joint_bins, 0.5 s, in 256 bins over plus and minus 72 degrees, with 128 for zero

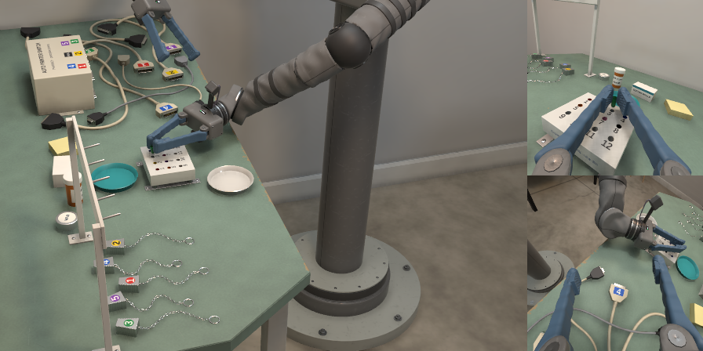R joints 26 72 -34 113 134 -68 110, 453 -241 147, 14 77 -62, 92 13 38, 124. L joints 73 -3 -127 70 10 -91 -21, 700 -87 73, 99 -14 -2, -14 -99 4, 7. Camera 1866 1102 1128, -66 -50 -57, -62 79 3

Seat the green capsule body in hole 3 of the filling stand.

128 128 128 128 128 128 128 255 123 129 133 125 121 131 125 16
